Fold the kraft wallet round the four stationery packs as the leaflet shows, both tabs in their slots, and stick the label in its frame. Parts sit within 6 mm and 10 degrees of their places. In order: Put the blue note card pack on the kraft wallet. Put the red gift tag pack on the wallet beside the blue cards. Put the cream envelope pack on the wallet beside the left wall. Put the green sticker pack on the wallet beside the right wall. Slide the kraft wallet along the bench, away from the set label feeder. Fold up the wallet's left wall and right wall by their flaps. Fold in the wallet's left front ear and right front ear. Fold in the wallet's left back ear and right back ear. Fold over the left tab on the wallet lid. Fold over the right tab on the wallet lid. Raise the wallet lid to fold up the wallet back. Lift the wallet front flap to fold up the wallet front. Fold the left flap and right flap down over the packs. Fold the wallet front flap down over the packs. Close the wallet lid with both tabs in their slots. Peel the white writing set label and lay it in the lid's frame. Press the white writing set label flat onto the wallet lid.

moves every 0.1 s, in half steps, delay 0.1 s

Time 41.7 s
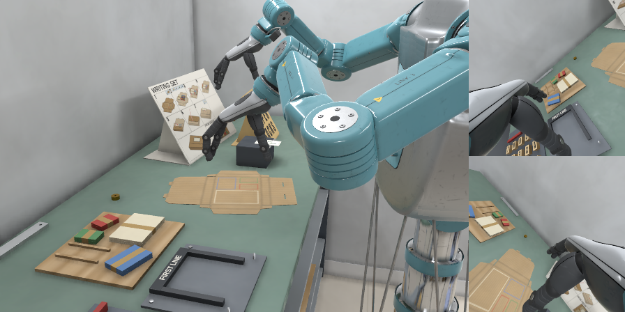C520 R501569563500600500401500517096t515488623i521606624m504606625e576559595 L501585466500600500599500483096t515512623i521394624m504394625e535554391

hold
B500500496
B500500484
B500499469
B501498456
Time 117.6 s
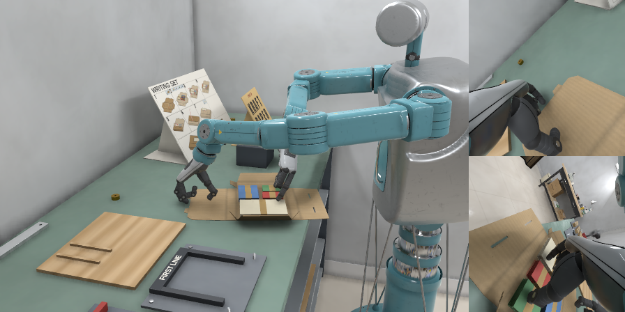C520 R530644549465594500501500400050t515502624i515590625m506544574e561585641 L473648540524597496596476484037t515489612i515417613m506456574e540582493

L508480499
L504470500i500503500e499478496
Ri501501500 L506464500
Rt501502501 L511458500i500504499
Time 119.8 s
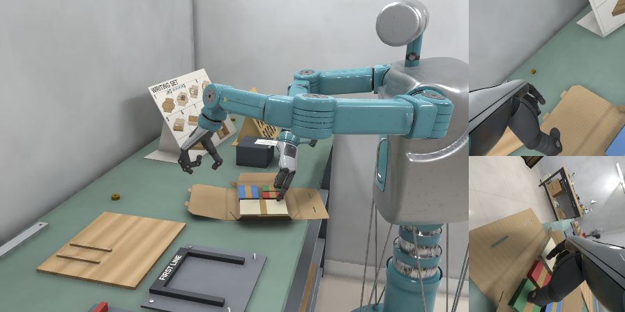C520 R530644549465594500501500400050t515503624i515591625m506544574e561585641 L476625540524597496596476484037t515489612i515417613m506456574e542571488

Ri500500501 L467538468500492500500t502488495i502512495
L467538468500492500500t502489496i502511497
L467536468500492500500t500496499i500502499
Ri501500500 L470534471500494500500t501492497i501507497m500500498
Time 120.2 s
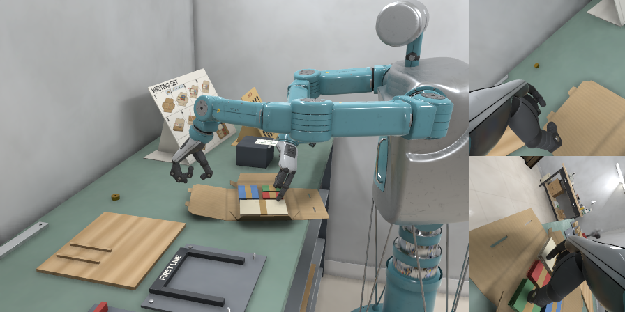C520 R530643549465594499501500400050t515503624i515591626m506544574e561585641 L470632533524597497596475489021t517478607i517429608m506456574e541574490

L482522481501496502500t500501500i500502500m500500501
Lt500501500m500500501
Ri501499499 L499502498t500501500i500502500m500500501
Lt501491497i502510496m500500497
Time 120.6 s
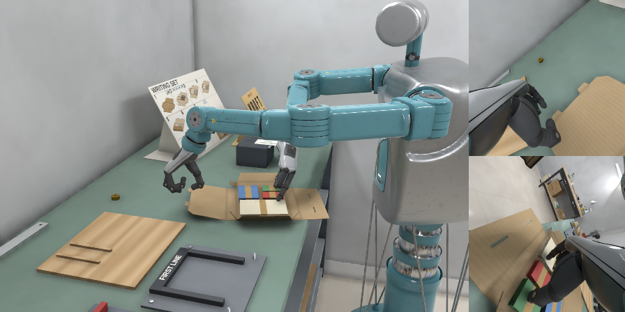C520 R530643549465594499501500400050t515503624i515591626m506544574e561585642 L466636529524597498597476492017t517476606i517432607m506456574e540577491

Lt500499500i500501500m500500499
Ri500499500 Lt500501501i499496501m500500501
L499512498500502500500t500505502i499492502
Rt502503501 L501534497500506500500i499495501
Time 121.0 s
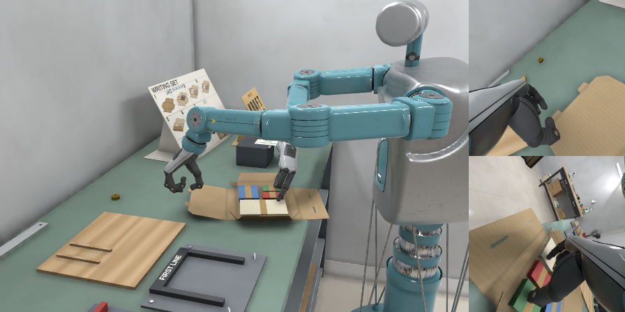C520 R530644549465594500501500400050t515503624i515591625m506544574e561585641 L466637529524597498597476492013t517473605i518435607m506457573e540577491

L503552497
Ri500499501 L501560497t500501500
L504550500
L511526502499498498500
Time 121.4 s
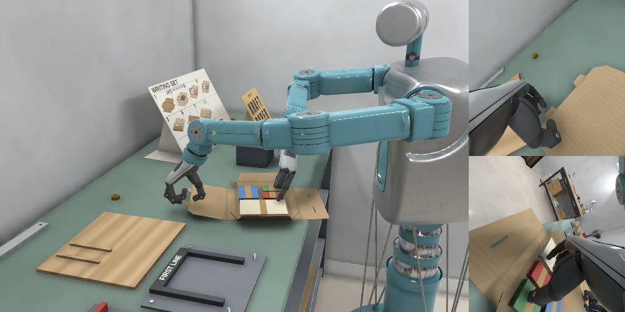C520 R530644549465594500501500400050t515503625i515591625m506544574e561584641 L466646529524597498597476490018t517476606i517430608m506456574e541582491

L517508500499496498500
L517502500499496498500
L511502500500496506500e505490479
L502504499502498523500e511488462
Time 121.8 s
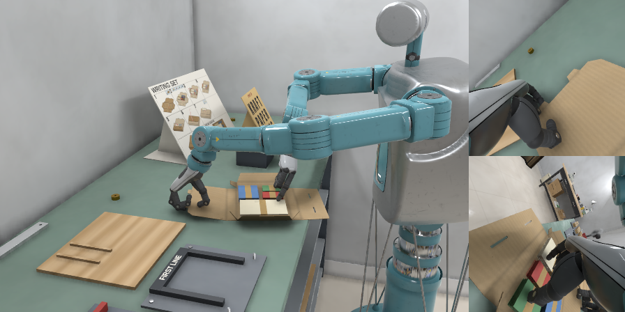C520 R530643549465594500501500400049t515503625i515591626m506544574e561585641 L470650529525597498596475492018t517476606i517430608m506456574e541583489

Rt503503500 L497504499504500535500
Ri501499500 L499504498503500537500
L502506499502500535500
Rt503503500 L506504500504500533500
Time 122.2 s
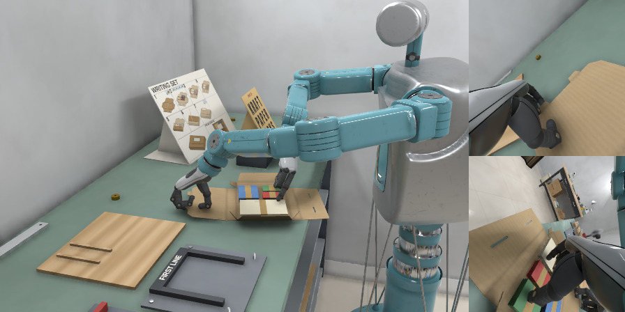C520 R530643549465594500501500400049t515503625i515591626m506544574e561585641 L469650529503600499600497493018t517476606i517429608m506456574e544582480

L511502500503500526500t499501501i500501499
L513502500502500518500
L511502500
L511502500500500500500
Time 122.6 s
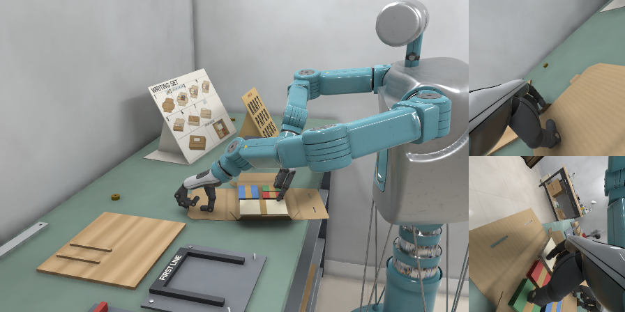C520 R530643549465594500501500400049t515503624i515591625m506544574e561585641 L470650529483599501598517493018t517476606i517429608m506456574e548585473

L511502500498500490500
L508504499498500482500
L504504499499500475500
L500506500498500471500
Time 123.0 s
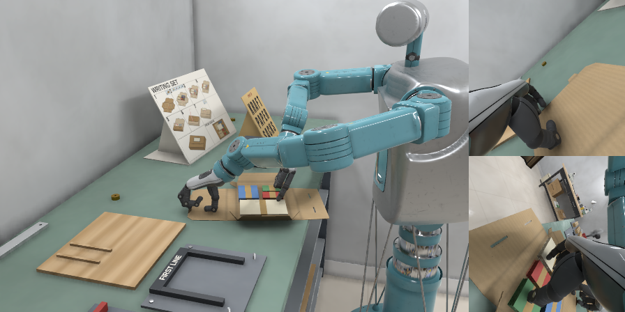C520 R530643549465594500501500400049t515503624i515591625m506544574e561585641 L473650529489599500599511493019t516477607i517429607m506456574e548584473

L498504501497500475500i500501500
Ri500499500 Li500501500
Rt503502500
hold
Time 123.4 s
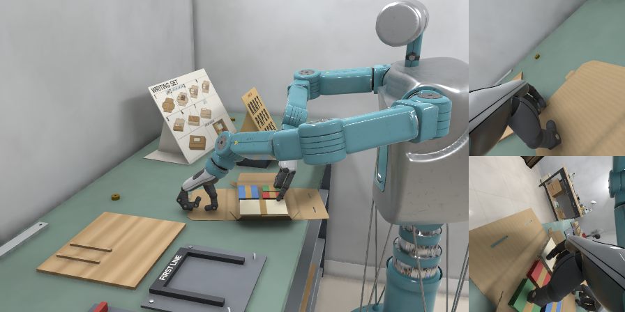C520 R530643549465594500501500400049t515503624i515591625m506544574e561585641 L473651529505600499600495493019t516477607i517430607m506456574e545582477

Li500500501
L493492515500500496500e492490518
L484474542498502490500e479482548
L477458564498504484500e473482572
L474454569498504484500e474484584
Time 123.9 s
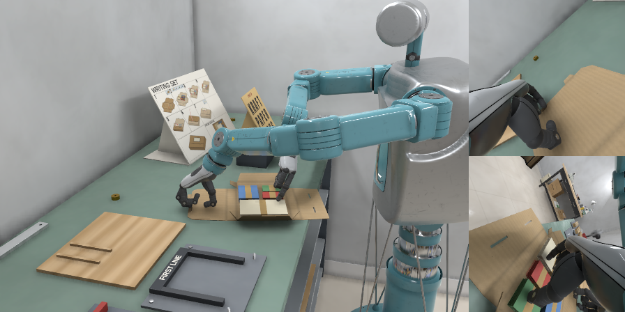C520 R530644549465594500501500400050t515503624i515590625m506544574e561585641 L472649533509600499599491492019t516477607i517430608m506456574e543580482

L474454569498502484500i500499500
L474454569498502484500
L481464554500502487500
Rt503502501 L493484526
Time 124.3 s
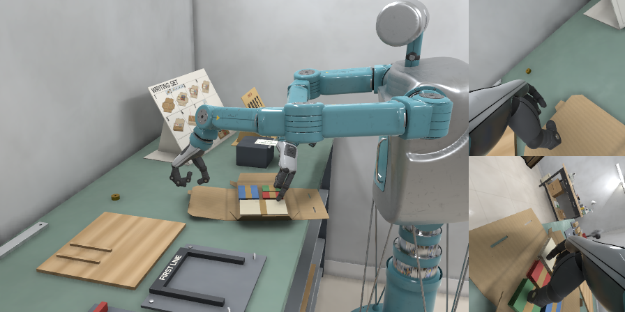C520 R530644549465594500501500400049t515503624i515591625m506544574e561585641 L467638548522598498597478490019t516477607i517430608m506456574e538578503

Ri501499500 L497496503
L499500496498500501500
hold
L498502501
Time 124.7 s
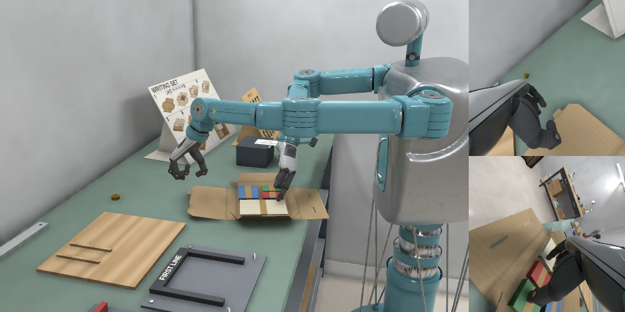C520 R530643548465594500501500400049t515503624i515590625m506544574e561584641 L466636551524597497596476490019t516477607i517429608m506456574e538577508

hold
hold
L500526500t500501500i499499500
L500552500
